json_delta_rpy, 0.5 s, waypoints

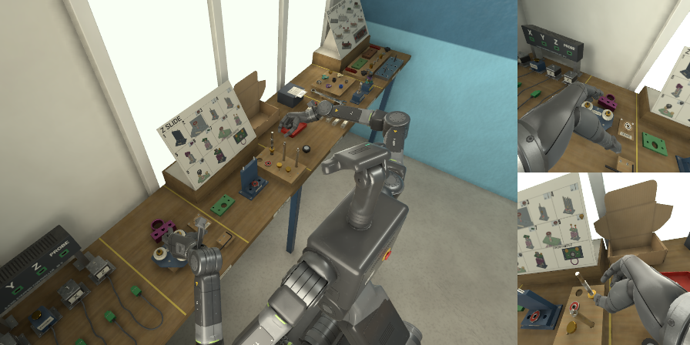R 567 -361 144, 12 75 -65, 99 -16 0, 15, tips 15 26 124, 15 68 125, 6 43 74, -10 40 66, -21 39 59. L 440 301 215, 49 -59 -64, -77 -64 0, 96, tips 15 12 123, 21 -106 124, 4 -106 125, -13 -107 122, -28 -104 102. Base. Camera -135 552 1145, 46 -48 -74, -74 -67 -2

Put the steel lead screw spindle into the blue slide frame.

{"right": {"position": {"x": 15.3, "y": 25.2, "z": -46.4}, "rotation": {"roll": 0.8, "pitch": -0.8, "yaw": 1.3}, "thumb": {"thumb_x": -0.1, "thumb_y": -0.2, "thumb_z": -0.5}, "index": {"index_x": -0.1, "index_y": 0.2, "index_z": -0.1}, "middle": {"middle_x": -0.1, "middle_y": -0.1, "middle_z": -0.6}, "ring": {"ring_x": -0.1, "ring_y": 0.5, "ring_z": 0.2}, "little": {"little_x": 0.7, "little_y": 0.1, "little_z": 0.0}}, "left": {"position": {"x": 0.1, "y": -0.1, "z": 0.0}, "rotation": {"roll": -0.1, "pitch": 0.0, "yaw": 0.0}}, "base": {"forward": -0.2, "left": 0.0, "turn_left": 0.0}}
